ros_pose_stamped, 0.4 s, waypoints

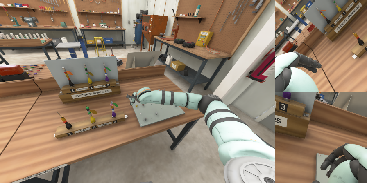R 590 -164 77, 17 39 -91, 92 -40 0, 14, tips 14 21 90, 14 58 92, 6 36 62. L 308 401 318, 0 0 -100, -100 0 0, 81, tips 13 10 103, 18 -89 104, 3 -90 105. Base. Head -20 32. Camera 154 -30 549, 71 -29 -63, -34 -94 5
right_pose: {position: {x: 0.5901, y: -0.1635, z: 0.0774}, orientation: {x: -0.816, y: -0.536, z: -0.181, w: 0.120}}
right_gripper: {position: 0.0138}
right_thumb: {thumb_x: 0.0143, thumb_y: 0.0209, thumb_z: 0.0902}
right_index: {index_x: 0.0142, index_y: 0.0583, index_z: 0.0918}
right_middle: {middle_x: 0.0057, middle_y: 0.0364, middle_z: 0.0619}
left_pose: {position: {x: 0.3076, y: 0.4013, z: 0.3179}, orientation: {x: 0.707, y: -0.708, z: 0.000, w: 0.001}}
left_gripper: {position: 0.0806}
left_thumb: {thumb_x: 0.0127, thumb_y: 0.0103, thumb_z: 0.1033}
left_index: {index_x: 0.0178, index_y: -0.0890, index_z: 0.1043}
left_middle: {middle_x: 0.0035, middle_y: -0.0895, middle_z: 0.1053}
base: {forward: 0.0000, left: 0.0000, turn_left: 0.000}
head: {pan: -0.352, tilt: 0.551}

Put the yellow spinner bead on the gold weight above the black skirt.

right_pose: {position: {x: 0.5945, y: -0.2322, z: 0.0272}, orientation: {x: -0.846, y: -0.488, z: -0.185, w: 0.110}}
right_gripper: {position: 0.0137}
right_thumb: {thumb_x: 0.0144, thumb_y: 0.0209, thumb_z: 0.0902}
right_index: {index_x: 0.0142, index_y: 0.0574, index_z: 0.0918}
right_middle: {middle_x: 0.0057, middle_y: 0.0363, middle_z: 0.0612}
left_pose: {position: {x: 0.3075, y: 0.4009, z: 0.3180}, orientation: {x: 0.707, y: -0.707, z: 0.000, w: 0.001}}
base: {forward: -0.0001, left: 0.0000, turn_left: 0.000}
